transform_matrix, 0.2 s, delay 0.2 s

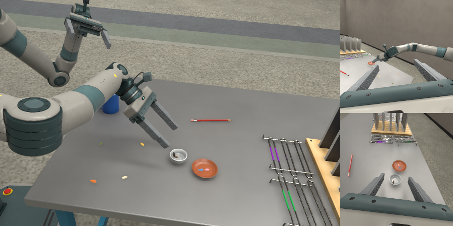R 773 -89 108, 69 -22 -69, -30 -95 -1, 86. L 470 208 303, 37 -93 -9, -85 -37 38, 128. Camera 736 -791 703, 4 81 -58, 100 -1 6
right matrix: 0.654 -0.303 0.694 0.773 -0.213 -0.953 -0.216 -0.089 0.726 -0.007 -0.687 0.108; gripper: 0.086
left matrix: 0.388 -0.845 0.368 0.470 0.067 -0.372 -0.926 0.208 0.919 0.384 -0.088 0.303; gripper: 0.128

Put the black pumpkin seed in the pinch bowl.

right matrix: 0.643 -0.303 0.703 0.768 -0.205 -0.953 -0.223 -0.087 0.738 -0.001 -0.675 0.118; gripper: 0.100
left matrix: 0.388 -0.845 0.369 0.471 0.066 -0.374 -0.925 0.208 0.919 0.383 -0.089 0.303
